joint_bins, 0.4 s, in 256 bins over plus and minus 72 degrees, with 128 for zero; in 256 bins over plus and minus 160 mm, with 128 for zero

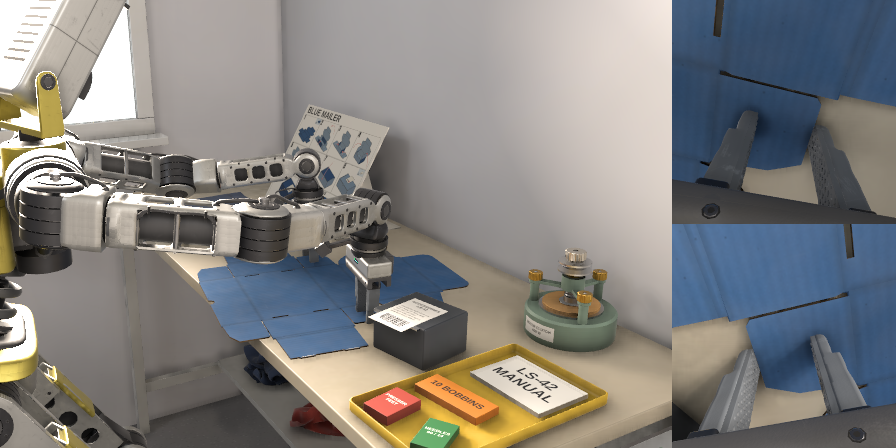R joints 82 22 -89 55 -92 83 -143, 581 -165 14, 0 6 -100, 6 100 6, 41. L joints 69 13 -51 45 54 -96 18, 601 170 14, 0 -6 -100, 7 100 -6, 40. Torso joints 338. Base. Camera -1 -1356 612, 38 87 -31, 92 -40 0

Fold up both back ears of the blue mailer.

128 120 128 119 128 128 123 93 124 136 130 138 128 125 134 92 128 128 128 128
